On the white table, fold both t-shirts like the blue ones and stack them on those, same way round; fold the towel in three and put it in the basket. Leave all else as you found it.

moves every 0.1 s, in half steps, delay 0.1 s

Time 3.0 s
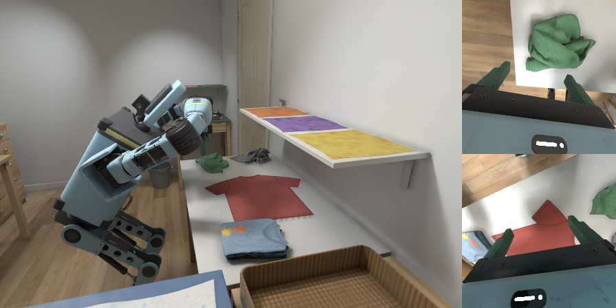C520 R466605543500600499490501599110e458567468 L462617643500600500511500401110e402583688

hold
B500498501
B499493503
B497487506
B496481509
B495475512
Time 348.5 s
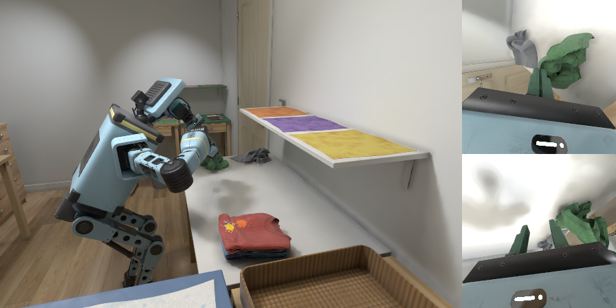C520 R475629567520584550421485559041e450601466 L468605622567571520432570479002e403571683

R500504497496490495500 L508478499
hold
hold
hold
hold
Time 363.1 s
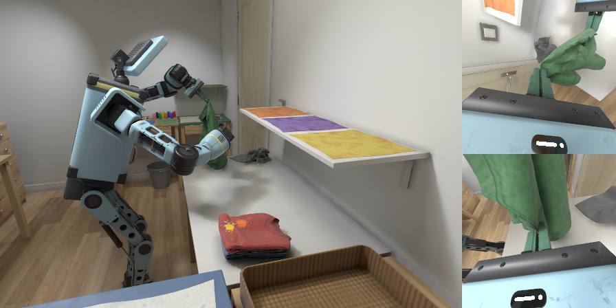C520 R475615602471549582594498535002e453592489 L468556622567571519432570479002e401543679

R507462465491504485500 L494484511495496504500e491482508
R510458465489504484500 L493482512495496504500e487472510
R510456465491504483500 L493482515495496504500e487476510
R509452466489506481500 L493482512494494505500e487478510
R510452467489506481500 L491484511494494505500e488474506
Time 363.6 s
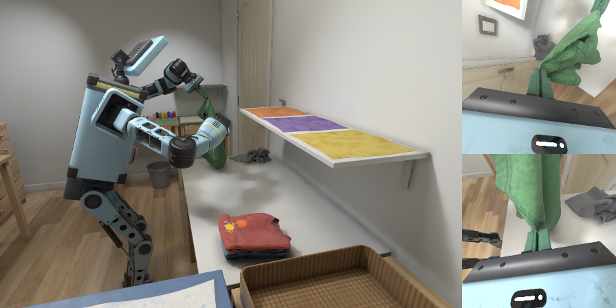C520 R477603592483560578594486532002e453582481 L467552626564575518430566473002e399537681

R509452472489504481500 L491484511494496505500e488476506
R509450479488504480500 L491484511494496505500e489478504
R508450486485504481500 L491486511494494505500
R509448492485504481500 L490488510495494506500
R508448496483504482500 L488488509494494508500
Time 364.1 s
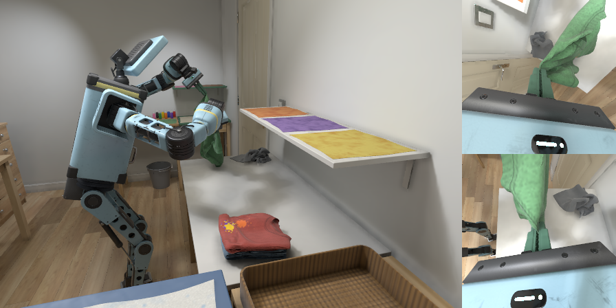C520 R480590586498572570591473530002e454573479 L464547629559579517429561465002e396533682

R507448498481502482500 L488488509494494508500e489480504
R507448498479500481500 L487488510494494508500e486474505
R507448498479500481500 L485488509494494508500e489480504
R508446496481500482500 L485488509493494509500e490480503
R508448496479500484500 L485492509493494509500
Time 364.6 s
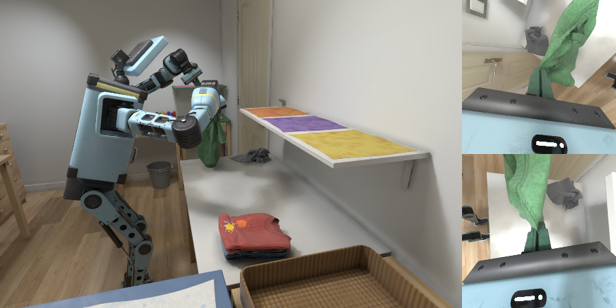C520 R482575586512582556586463535002e460563488 L460544631552584515426553458002e393527683

R508448496479500484500 L485492506494494508500
R510450497481500482500 L485492506494494508500
R508450499481500482500 L485490506494494508500
R507450498481502482500 L482492507495494509500
R507450498481502482500e507476518 L484492505495496509500e474462505
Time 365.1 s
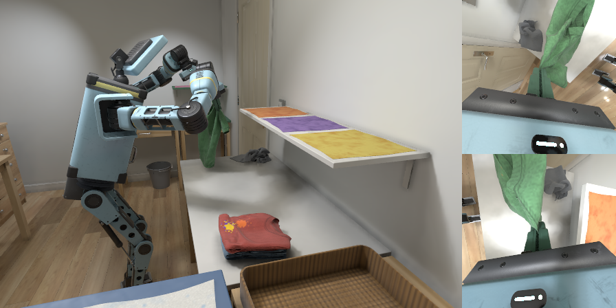C520 R484561585526588539580457543002e464552498 L456542633544589512425544450002e392526684

R508452499482500484500e502448527 L484494505494496508500e471458505
R508452499481500485500e497434520 L484494505495494506500e481476505
R507456498483500487500e494438518 L485498503494494508500e488486503
R507454501484500485500e488440516 L486492502495496506500e486482502
R508460499485500486500e488446516 L486500502495496506500e489490504
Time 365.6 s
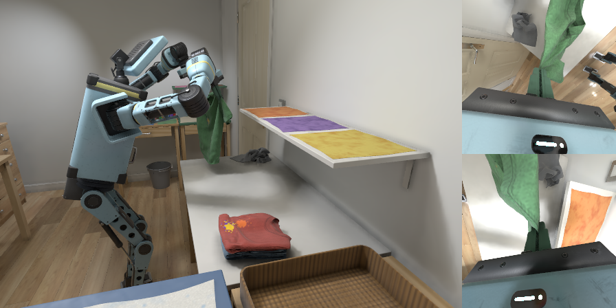C520 R487548584539589524574454550002e463536504 L452540634537592510425536445002e386519685

R508460499487500487500e484446511 L486496502495496506500
R506468499487500490500e484452508 L486498502495496506500
R503478500492500491500
hold
R501500498500500500500
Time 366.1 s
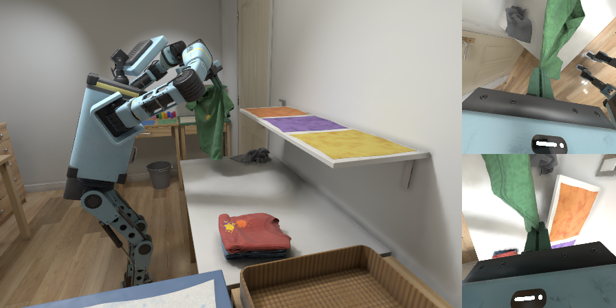C520 R488540584548587515569453555002e460527507 L449540635533594507425531442002e385518685

hold
R500500500
hold
hold
hold
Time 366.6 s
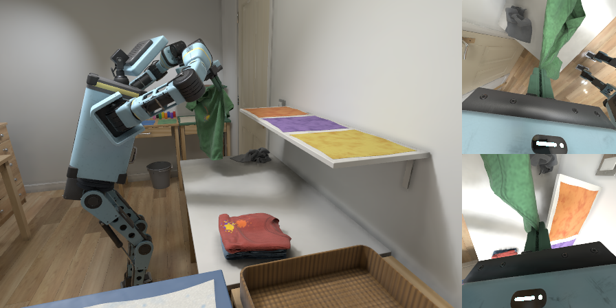C520 R488540584547587515569453554002e460527507 L449540634533594507425531442002e385518685

hold
hold
hold
hold
hold
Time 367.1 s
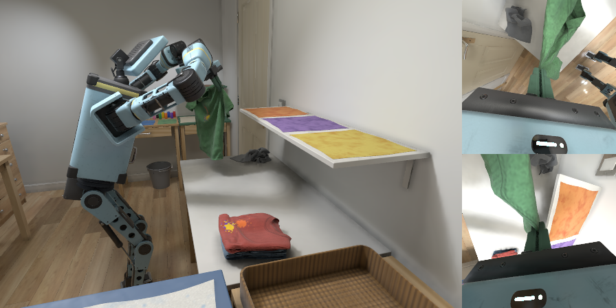C520 R488540584547587515569453554002e460527507 L449540634533594507425531442002e385518685

hold
hold
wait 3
R505498509498494499500 L492498501498494503500
R509496517497490498500e497488510 L484496501494488505500e488488503
R510494523495488496500e495482514 L483494502494484505500e479476501
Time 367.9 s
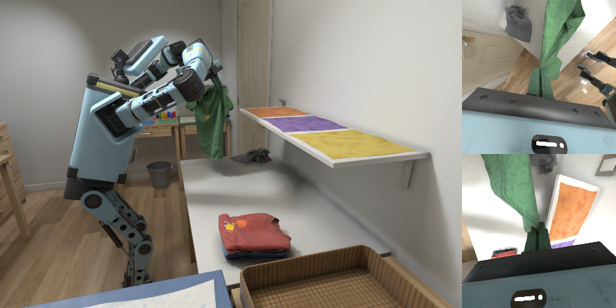C520 R489540585547587515568453557002e460526508 L448540634531595507426529439002e384517686

R510492526495486496500e496484515 L480494502494484505500e484482501
R510494526495486496500e499490517 L480494502491484505500e489492504
R511494529496486495500 L480494502489482507500
R511496531496484495500 L480494502491482508500
R511496531495484496500 L482494501492482507500
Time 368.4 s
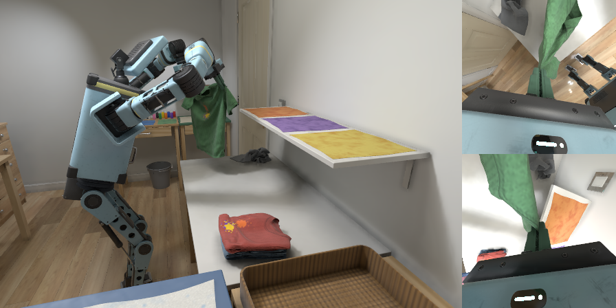C520 R492538593548586518558453567002e460523513 L443538635525597504436520426002e381514686

R511494534495484496500 L480496500491480505500
R511494534495484496500 L480496500489480507500
R510496536494482495500 L482496501489480507500
R509498537495482494500 L483496499489480507500
R506498538496482495500 L483496499491480508500
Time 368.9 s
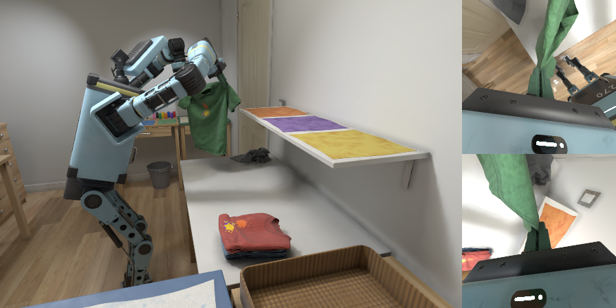C520 R495537602548585521545455578002e460522521 L437537635519598499450509414002e379513688

R505496539495482496500 L483498499490480510500
R505496539494482495500 L484498498488478509500
R504498541494482495500 L486500499489478507500
R503500542495482494500 L487500497489480504500
R503500542495482494500 L488500496490478503500
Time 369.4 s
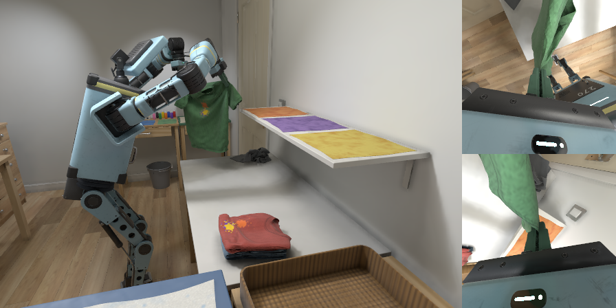C520 R496536613547584525529458586002e460522531 L433536635512599492468497405002e377514690

R503500542495480494500 L490500497492478501500e484496511
R501500544496480495500 L491500498490478500500e481494511
R501500544496480495500 L490500497490478500500
R501502544494480495500 L491502495490480500500
R501500544495482494500 L492500497490480500500
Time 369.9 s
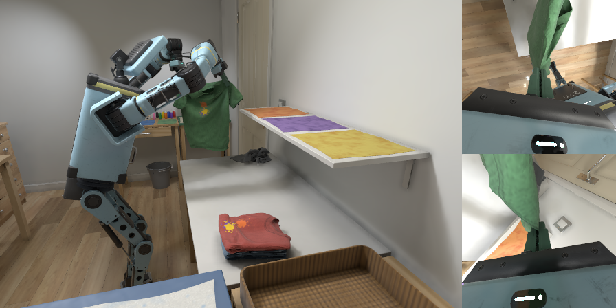C520 R497536625547583530510462592002e458522540 L430536634514598486489488401002e373513693

R499500544495482494500 L492502497492480501500
R497500543496482495500 L494502495492480501500
R498502542496482495500 L495502496492482501500
R499502540495484496500 L495502496492482501500
R498502539495484496500 L497502498492482501500
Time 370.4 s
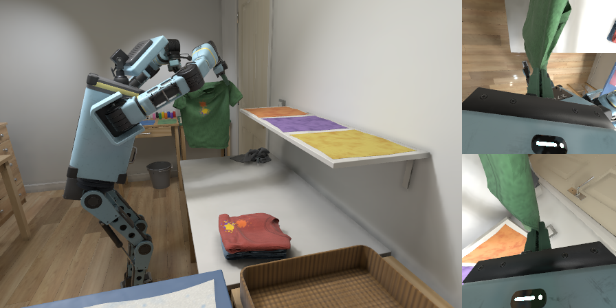C520 R496537637545583534493466594002e455522551 L429537633516597481507479402002e371514695

R496502538496484495500 L497502498493484499500e497508508
R497502533496488495500 L497504498494486501500
R497502520 L500502497
R499498507501498498500 L500498497497498500500
hold
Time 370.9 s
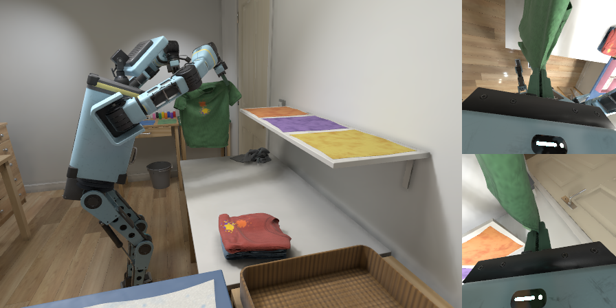C520 R495537645544583536482469593002e453523557 L428537632518596478518475405002e370515697

L500500500500500500500
hold
hold
hold
hold
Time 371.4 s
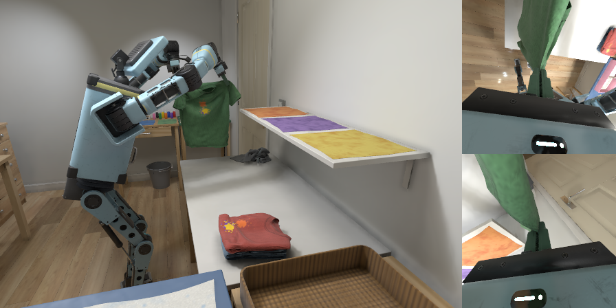C520 R495537645544582536482468593002e453523557 L428537632518596478518474405002e370515697

hold
hold
hold
hold
hold
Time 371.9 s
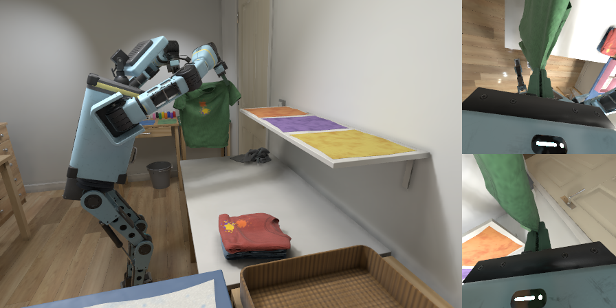C520 R495537645544582536482468593002e453523557 L428537632518596478518474405002e370515697

hold
hold
hold
hold
hold
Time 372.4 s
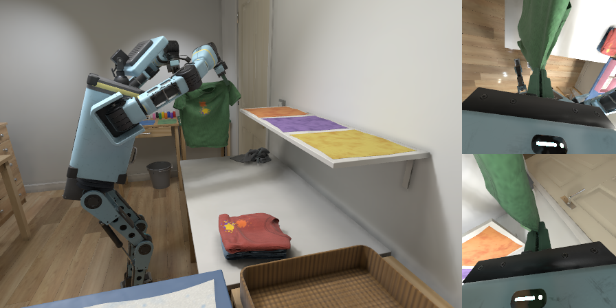C520 R495537645544582536482468593002e453523557 L428537632518596478518474405002e370515697

hold
hold
hold
hold
hold
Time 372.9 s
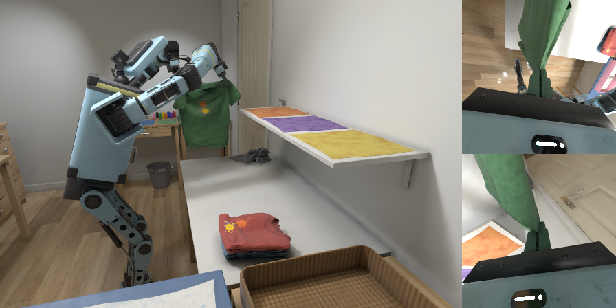C520 R495537645544582536482468593002e453523557 L428537632518596478518474405002e370515697

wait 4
R500504500 L500502500
R500518500 L500518500
R503534500498500499500 L502534501
R503542500 L502542501
R503542500 L503542500
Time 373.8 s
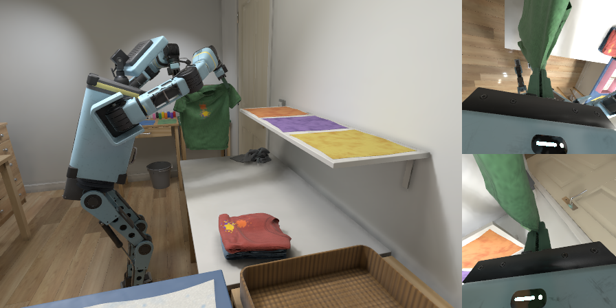C520 R496544645544582536482469593002e455526555 L428544632518596478518474405002e370518699

R502542501501500498500 L503542500
R500544500500500497500 L500544500
R501544498500500497500 L500544500
R503544500 L500544500e497514510
R501544498500500497500 L500542500
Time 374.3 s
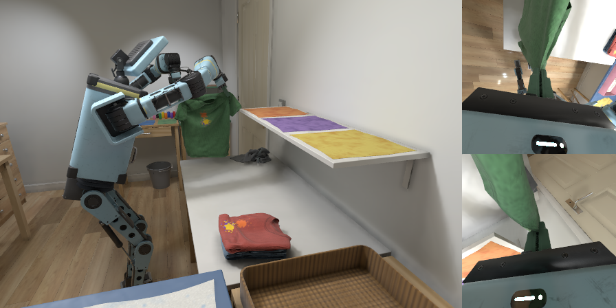C520 R496556645546581536482469593002e459531552 L429556632518596478518474405002e370523702

R500542497 L501542498
R500542490501500496500 L501542488
R503540480502500494500 L502540478500498500500
R504540468502500494500 L504538465
R503538460501502493500 L506536456
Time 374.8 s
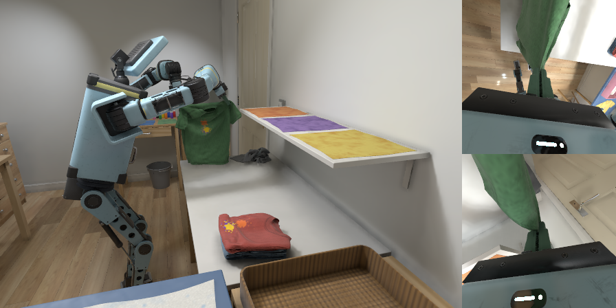C520 R497567641550579537481469593002e463537544 L430567628519596478519474405002e374527701

R503538457 L506538454500498500500
R506536456501500496500 L504538452498498499500e528498476
R506536459501500496500e510512452 L504536455
R506538459502500497500 L507534458498498499500
R509532462502500497500 L509532459496498499500
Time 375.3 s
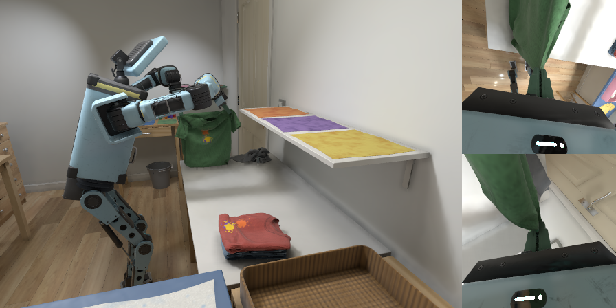C520 R498577629554576537480468593002e466541531 L431577615520595478520474406002e382527695

R512542461501500498500 L511538460
R515534461 L515532458496500499500
R516532459503498500500 L516532457
R515530461504498498500 L516532459497498498500
R516530459 L517530458496498499500
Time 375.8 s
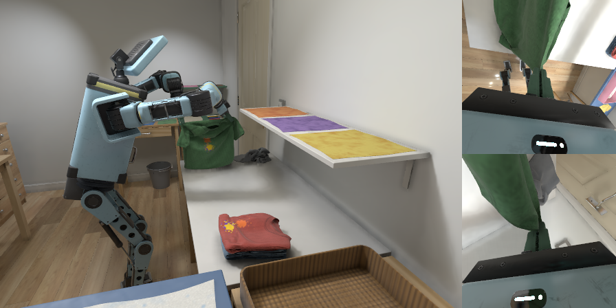C520 R502587618554574540479467592002e468547519 L435587603520595475521471407002e391531687

R517528462503500500500 L516528459
R517528462 L518528461498500499500
R518528461503498500500 L518526461497498498500
R518526463504498501500 L518526461
R520526465 L519524462
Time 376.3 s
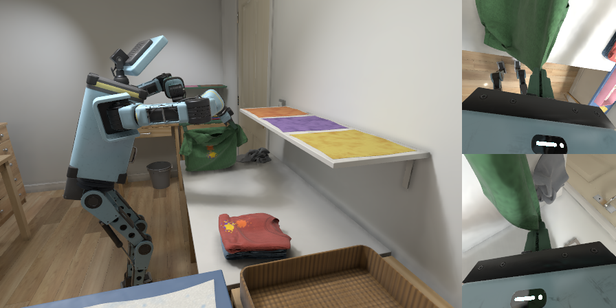C520 R506595608554573542478464591002e467552508 L440595592521594473522468408002e399535679

R521522466503498502500 L520522465498500499500
R520522468 L521522466e519508469
R520520468503500500500 L520520468497498500500
R520518468503500500500 L520518468
R520518470504498501500 L520518468
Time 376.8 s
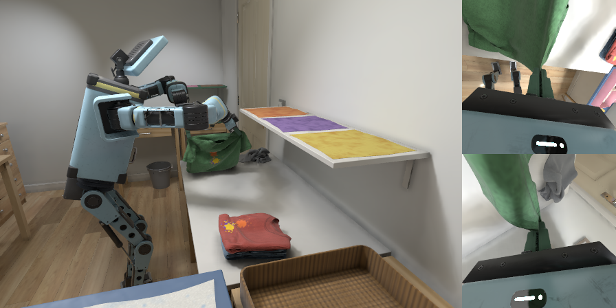C520 R512601599553573544478462590002e465556499 L446601583521594472523467408002e405539669

R519516472e493502477 L520516470498500499500
R517514475502500501500 L518514473
R511506486502500501500 L509508485498500499500
R504502495
hold
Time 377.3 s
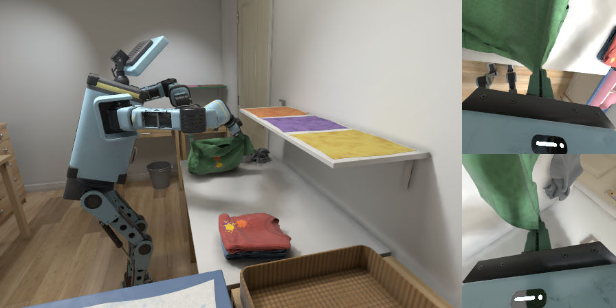C520 R516603593552572546478460589002e463557495 L450604577522593471523466409002e408541664

hold
hold
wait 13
R499500502 L499500502
R499500504 B500499500
R498500506 L499500504 B500498499
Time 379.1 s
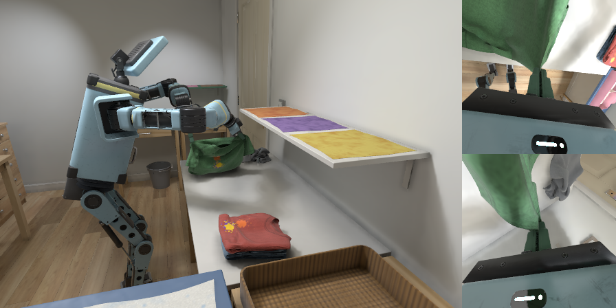C520 R515603594552572546478460589002e464557495 L449604577522593471523466409002e408541664

R498500506 L499500507 B500497499
R498500509 L498500509 B500496499
R497500513500498500500 L496500512500498500500 B500495499
R495500516 L495500514 B500494498
R495500516 L495500514 B499494498
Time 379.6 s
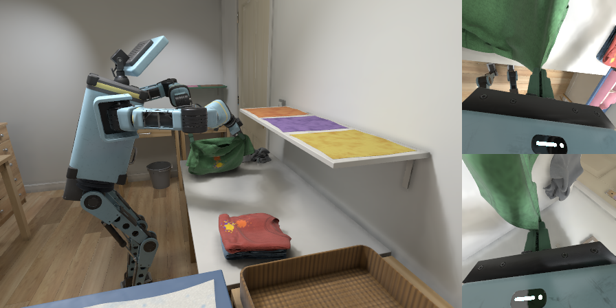C520 R516604594551573546478460589002e465557495 L450604578522593471523466409002e408541665

R495500516 L493500515e493492512 B499493498
R492500519 L494500518 B500492498
R493500522501498498500 L494500518500498500500 B500491497
R494502524 L494502521 B499491497
R490500525500498500500 L492498524 B499490497
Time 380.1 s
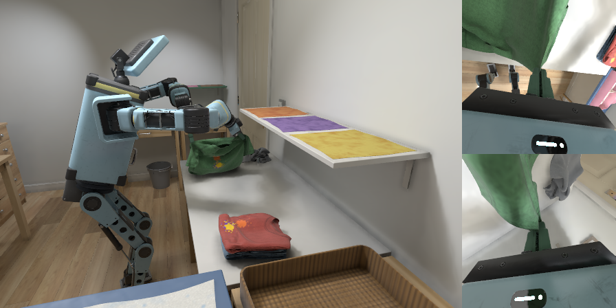C520 R516604594552572546478459589002e467558494 L450604578522593471523466409002e408540664

R489498527 L489498524 B500489497
R490500530500498500500 L490500525499498502500 B500488497
R491502531 L492502527 B499488496
R490500533 L491500528500498500500 B499488496
R487498533500498500500 L487498530 B499487496
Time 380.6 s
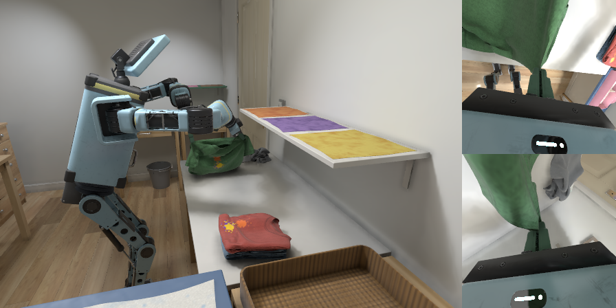C520 R516604594552572546478460589002e470558493 L450604578522593471523466409002e409541665

R487498536 L488500531500498500500e483492525 B499486496
R490500535500498500500 L488500531 B500485496
R489500537 L488500531 B500485496
R488500539501498498500 L489500534500498500500 B499485495
R484500541 L487502536 B499485495
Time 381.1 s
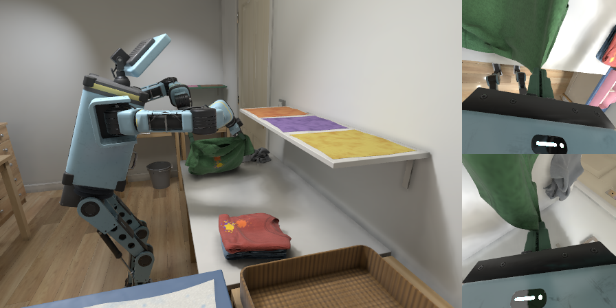C520 R516604594552572546478460589002e474558492 L450604577522593470522466409002e408540664

R484498541500498500500e503494535 L485500536500498500500 B499484495
R487500540500496500500e502492537 L487500536502498501500 B499484495
R488500541 L487500536502498501500 B499483495
R485502542 L486500537500498500500 B499483495
R485500542500498500500 L486500537499498502500 B499483495
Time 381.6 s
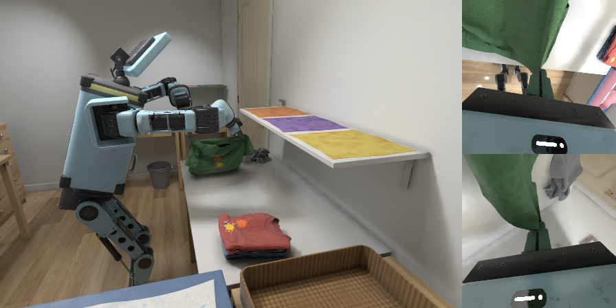C520 R516604593552572546478460589002e476557492 L449604577522593471522466409002e407540664

R487498543 L486500537499498502500 B500483495
R486498545500498500500 L486500537500498500500 B500483495
R486502545500498500500 L488500539500498500500 B499483495
R484500543501496498500 L485500539500498500500e467496530 B499483495
R485498542 L485500539500496500500 B499483495
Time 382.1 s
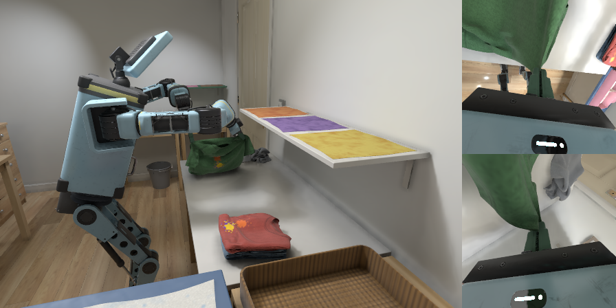C520 R516604594552572546478460589002e478558492 L450604577522593470522466409002e404541662

R485498542500498500500 L486500537 B499483495
R487500543500498500500 L489500537 B499483495
R487500543 L487500536502498501500 B499484495
R485500542500498500500 L486500537 B499484495
R485498539 L486500537500498500500 B499484495
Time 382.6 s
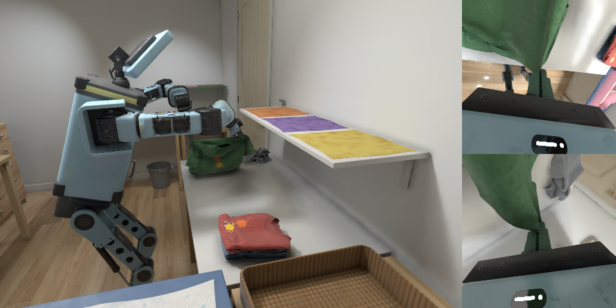C520 R516604594552572546478460589002e478558492 L450604577522593471523466409002e400542660

R488500539500498500500 L486500535 B499484496
R488500539 L487500533500498500500 B500485496
R486500537501498498500 L490500533500498500500e467502520 B500485496
R488500539501498498500 L490500533500498500500e467498517 B499485495
R489500534500498500500 L488500531500498500500 B499486495
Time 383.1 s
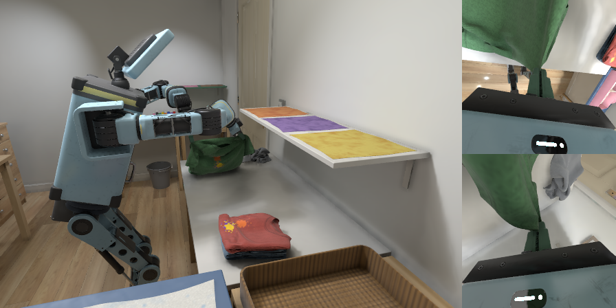C520 R516604594552572546478460589002e477559492 L450604577522593471522466409002e395543658

R487496533 L488500529500498500500 B499487496
R489506534500498500500 L488504529 B499487497
R490500535 L491498528500498500500 B500487497
R491498528500498500500 L492498527 B500488496
R490500525 L490500525 B499489496
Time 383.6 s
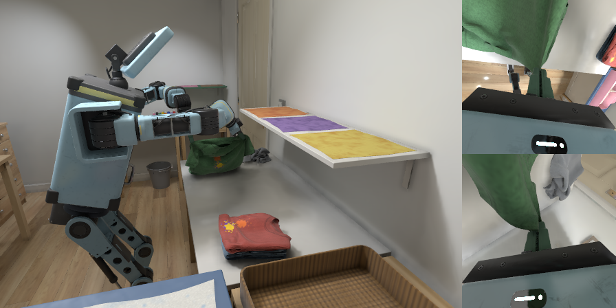C520 R516604593552572545478460589002e475559492 L450604577522593471523466409002e390545655

R489500527501498498500 L492500524500498500500 B499489497
R489500527501498498500 L491500521 B500490497
R494500524 L492500519 B500491497
R497500520 L495500519 B499492498
R494500518500498500500 L494500518 B499493498
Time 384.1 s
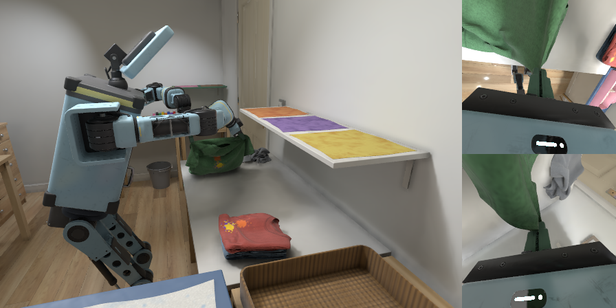C520 R516604593552572546478460589002e473559492 L450604577522593471522466409002e387547652

R492498517 L493500515500498500500 B500493498
R495500516 L495500514 B500494498
R497502513 L497500510 B500495499
R497500510 L497500508 B500496499
R495498509 L497500508 B500497499
